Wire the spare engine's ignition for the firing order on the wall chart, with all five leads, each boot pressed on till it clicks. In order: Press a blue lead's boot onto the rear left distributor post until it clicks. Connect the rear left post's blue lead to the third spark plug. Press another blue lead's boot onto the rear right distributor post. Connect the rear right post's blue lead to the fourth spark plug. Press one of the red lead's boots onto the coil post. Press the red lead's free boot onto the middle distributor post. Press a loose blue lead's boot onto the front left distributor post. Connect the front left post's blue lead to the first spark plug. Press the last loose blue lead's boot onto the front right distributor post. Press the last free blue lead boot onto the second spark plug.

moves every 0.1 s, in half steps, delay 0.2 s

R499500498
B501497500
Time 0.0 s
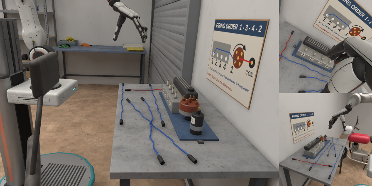C519 R489526557500600500599500489136t521485675i530648677m506649678r482650673l460647646e352465544

B503491500
B506481500
B508472500
R500498494 B511463500
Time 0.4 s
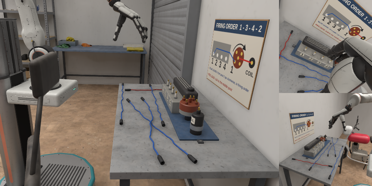C519 R489526555500600499599499489136t521485675i530648677m506649678r482650673l460647646e352465542

B513455500
B515449500
B517444500
B518439501
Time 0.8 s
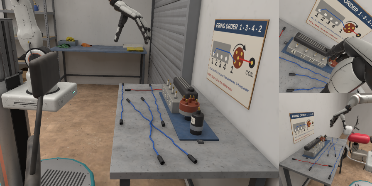C519 R493526536500600499599499489136t521485675i530648677m506649678r482650673l460647646e355465526

B519437501
B519435500
B519434500
B519437500
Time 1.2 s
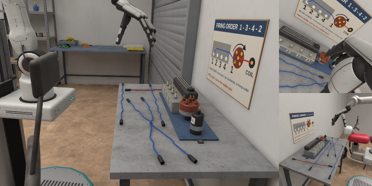C519 R498526509500600499599500489136t521484675i530648677m506649678r482650673l460647646e360465500

B518440500
B517444500
B515449500
B513456500
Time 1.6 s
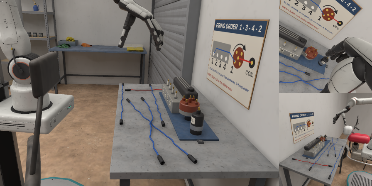C519 R503526481500600500599500489136t521484675i530648677m506649678r482650673l460647646e366465471

B511463501
B508472501
B506481500
B503490499
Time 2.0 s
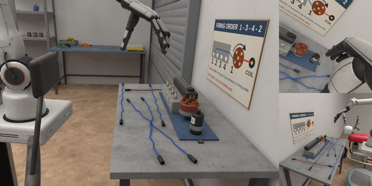C519 R506526462500600500599500489136t521484675i530648677m506649678r482650673l460647646e369465451

hold
hold
hold
hold
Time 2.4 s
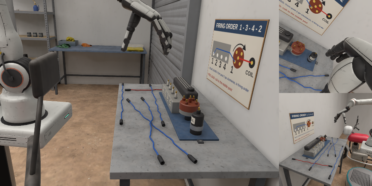C519 R507526458500600500599500489136t521484675i530648677m506649678r482650673l460647646e370465445

hold
Ri499500500m500497500
Ri497500500m500473498r500485502l500497502
Ri494500500m501438479r501441491l502469509
Ri493500499m502426446r502418458l509424494
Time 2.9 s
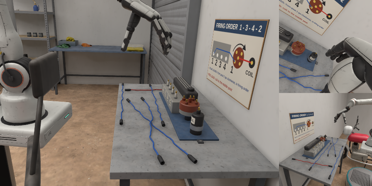C519 R507526459500600499599500489136t521485675i530648677m506648678r482650673l460647646e370465445

Rm503449441r503434425l510416453
Rm502481461r502473443l505453435
Rr501495475l502490452
Rm500499491l500501485
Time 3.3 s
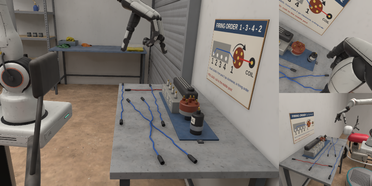C519 R507526459500600499599500489099t521484675i522644678m508566626r484561625l468565634e370465445

Ri500501500r501501493l501500494
R500504504497498497500t500506501i500496500
R498512512491494493500t500511501i500490500
R502524521481488486500t500513501i500488500
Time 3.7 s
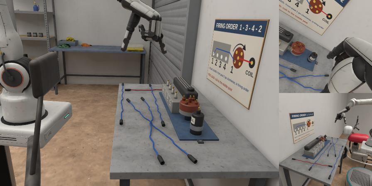C519 R507526459500600499599500489097t521484675i522643678m509562607r486556598l470555587e370465445

R509536529474480478500t500513500i500489500
R522550539472470473500t500512500i500488500
R535564544471460466500t500512500i500488500
R538566545477456468500t500512500i500489500
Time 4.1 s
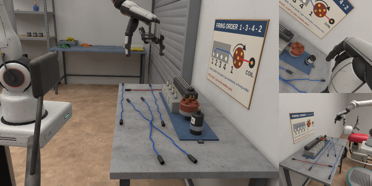C519 R509531462511599487599489499074t522500677i522629678m509562606r486557594l470555585e368466443

R533556539486458475500t500511500i500488493
R530550533490462480500t500509498i500488486
R530554533491456482500t500509492i502489480
R531560535494448485500t500510484i502490486
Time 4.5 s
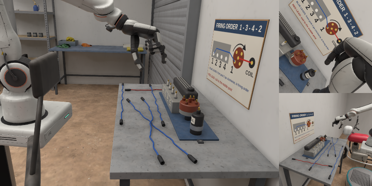C519 R518543471536590477590472532050t522515677i522612676m509562606r486557594l470555585e370466442

R535560533497442488500t500506488i502490494
R535550527498440490500t500504491i501492499
R529542523498436494500t501507492
R523532514497434497500t502511494
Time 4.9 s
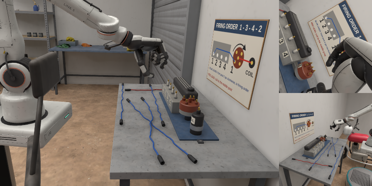C519 R526556480552584488569467565030t522528662i524597656m509562606r486557594l470555585e381464446

R520530507493432499500t502510497
R514528497489432500500t500498502i500497499m500500499r499500499
R507530491486432503500t500503497i501491496m500500496r499500496l500501497
R500534483481434507500t501503499i499500500m500501500r500499500l500501500
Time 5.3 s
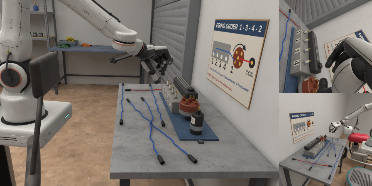C519 R531564486555583510528470591017t524539655i525592656m509561606r486557594l470555585e401465447

R496540478477436507500t501506498i500498500m500501500r500500499l500500499
R491544473473438509500t500501501i499504502m500500503r500500502l500499502
R491546471470438510500
R491548467468440511500m500500501
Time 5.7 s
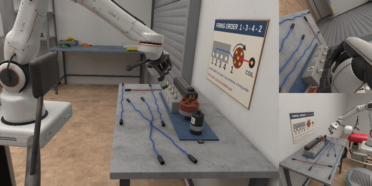C519 R530572484544587524480483597013t524542654i525589656m509562604r486557593l470556583e422471445

R493550466466442512500
R494550468461444511500
R499548470460444512500
R502544473460444512500
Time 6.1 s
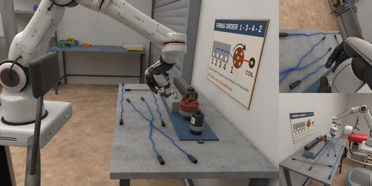C519 R527583477527595519439501579014t524541655i524592656m509562605r486557594l469555585e438480446

R507542475457444511500
R510538483456446509500
R514534492456446509500
R518532501454446510500
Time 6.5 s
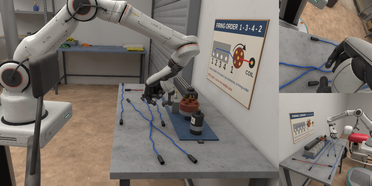C519 R527593470514599498411513544014t524541655i524592656m509562605r486557594l469555585e452492453

R519530510456448509500
R516528519456448509500
R515526526460452507500
R512524530466460507500
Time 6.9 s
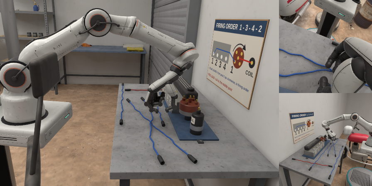C519 R531600468512595473401513501014t524541655i524592656m509562605r486557594l469555585e460505466

R509522527474468504500
R504520520482478503500
R499516513489488500500
R497510503496494500500
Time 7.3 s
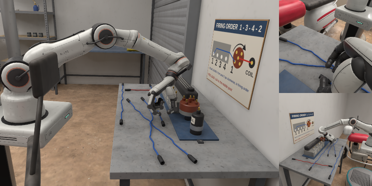C519 R534605473517587454405502468014t524541655i524592656m509562605r486557594l469555585e462518480

hold
R499498498
hold
hold
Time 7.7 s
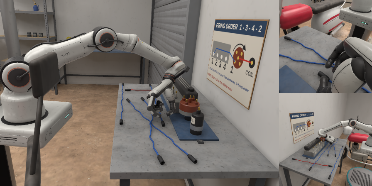C519 R534608475519585451407499463014t524541655i524592656m509562605r486557594l469555585e462521483

hold
hold
R497496497
R496496495
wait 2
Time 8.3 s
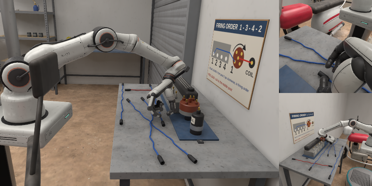C519 R534608475519585451407500463014t524541655i524592656m509562605r486557594l469555585e462521482

R497500499
R497508497
R499516496
R499516496
